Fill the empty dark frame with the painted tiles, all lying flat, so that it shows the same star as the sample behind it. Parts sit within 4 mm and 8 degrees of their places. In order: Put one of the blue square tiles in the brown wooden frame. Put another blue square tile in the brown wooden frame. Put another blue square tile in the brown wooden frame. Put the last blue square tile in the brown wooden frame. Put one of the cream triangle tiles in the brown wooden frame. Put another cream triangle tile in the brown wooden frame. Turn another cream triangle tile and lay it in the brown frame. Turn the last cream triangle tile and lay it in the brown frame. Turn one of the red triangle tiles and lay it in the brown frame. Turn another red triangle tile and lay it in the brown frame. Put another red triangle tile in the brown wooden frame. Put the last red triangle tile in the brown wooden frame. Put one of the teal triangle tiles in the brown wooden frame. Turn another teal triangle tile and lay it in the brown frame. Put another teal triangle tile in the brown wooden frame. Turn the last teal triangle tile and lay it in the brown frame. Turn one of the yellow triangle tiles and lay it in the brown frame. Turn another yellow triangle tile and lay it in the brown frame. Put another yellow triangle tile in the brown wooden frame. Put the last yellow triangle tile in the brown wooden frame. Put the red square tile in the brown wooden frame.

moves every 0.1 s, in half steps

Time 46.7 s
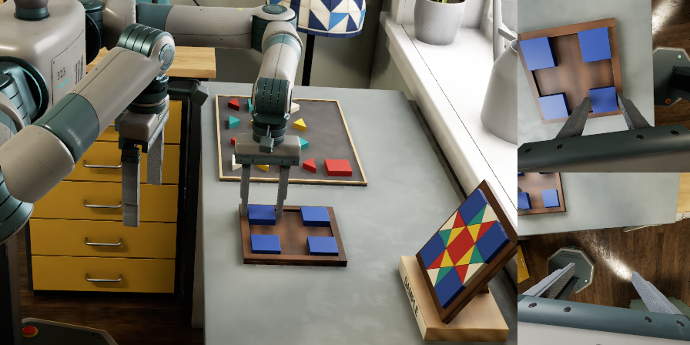C529 R466688560500600500484500401128e420653497 L520737638500600500400500494062e520665723

L493466519
L489460540
L483460569
L478464594500502500478e488476589
L473472613
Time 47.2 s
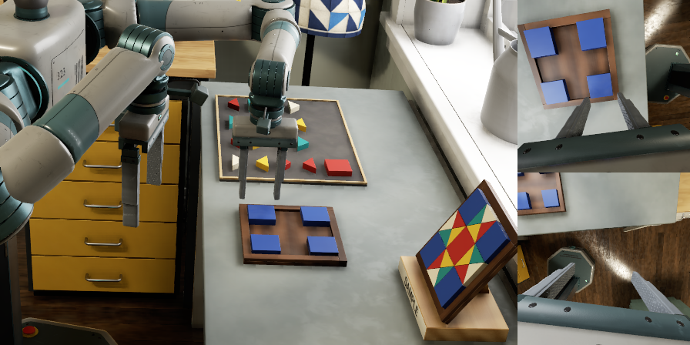C529 R466688560500600500484500401128e420653497 L518730647501600500400501494048e519661733

L471480621
L471488625501502503500
L469492627
L469496627502502501500
L469502627502502501500
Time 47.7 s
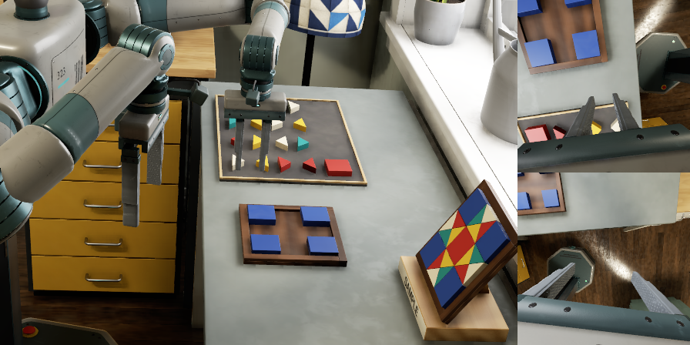C529 R466688560500600500484500401128e419653497 L512728672500600499400500495040e513660758

L472508619e448508611
L474512608502502501500e447508601
L479516588e455510578
L484518565502502501500e464512562
L489516540
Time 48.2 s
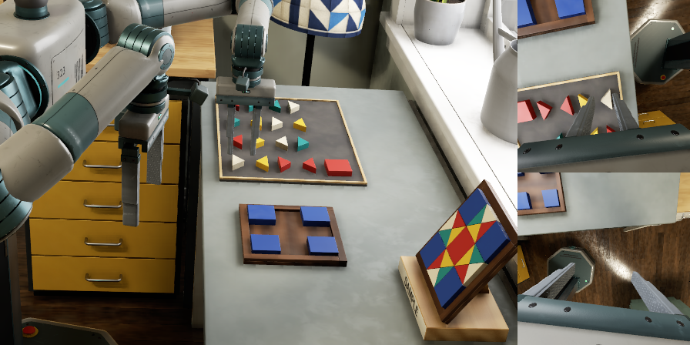C529 R466688560500600500484500401128e419653497 L507730693500600500400500497040e502662778

L494514522
hold
hold
hold
hold
L496514502
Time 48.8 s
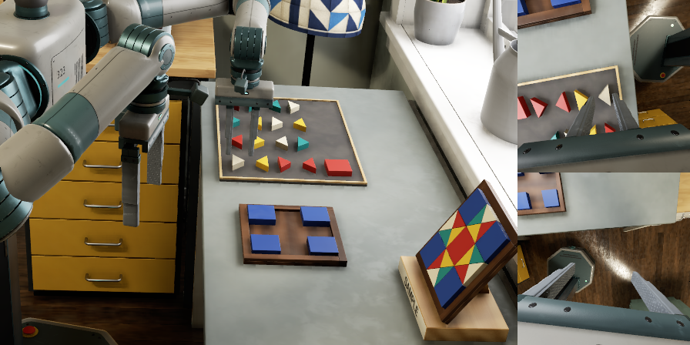C529 R466688560500600500484500401128e420652497 L507732695500600500400500497040e501663780

L498526503500502500500
L498532503
L499528502
L498518499498500499500
L497510501
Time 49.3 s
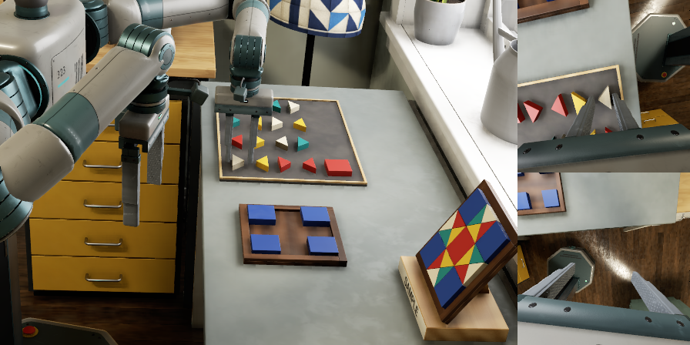C529 R466688560500600500484500401128e420652497 L507737696500600500400500498040e501666780

hold
hold
hold
L499498502500500500482
hold
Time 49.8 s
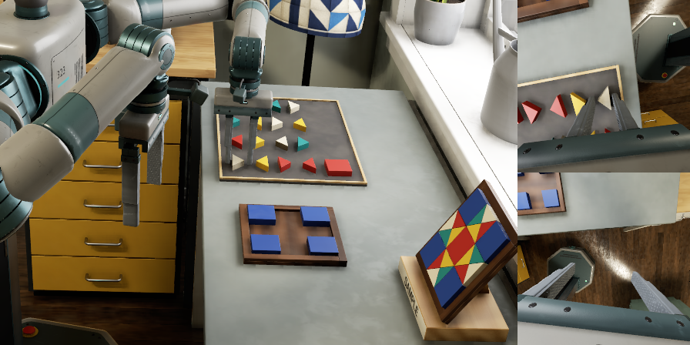C529 R466688560500600500484500401128e420652497 L507738696500600500400500498026e501667780

hold
hold
L498494499
L497484501
L498470492
L502458478
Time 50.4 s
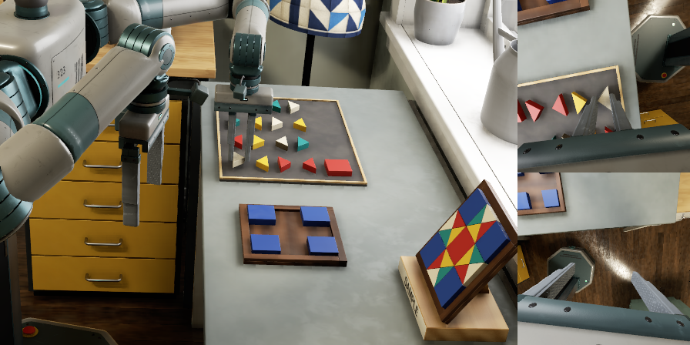C529 R466688560500600500484500401128e420652497 L507736695500600500400500498026e501665780

L505452449
L512454418500498500500
L515462392e558470390
L517470377
L518478370
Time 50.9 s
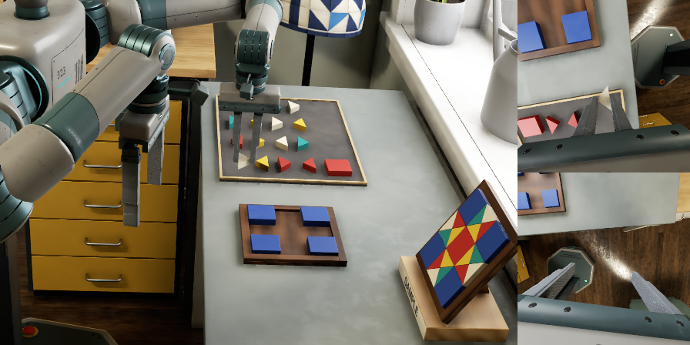C529 R466688560500600500484500401128e420653497 L509728679500600500400500497026e510660764

L518484368498498499500
L518490368
L518494368498498499500
L518500368498498499500
L519504366e518500370
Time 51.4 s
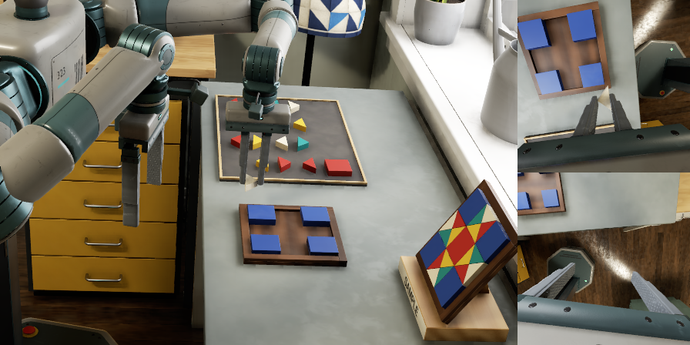C529 R466688560500600500484500401128e420653497 L513726652499600501400499496026e518658736

L518510370498498499500
L517514379
L515518399499498497500
L511520425
L507520450
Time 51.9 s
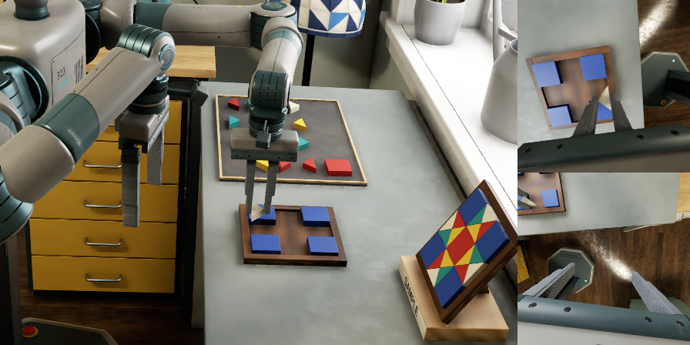C529 R466688560500600500484500401128e420652497 L517730627499600501400500494026e520660712

L504518474
L502514489
L499508497498498499500
hold
hold
L499498502
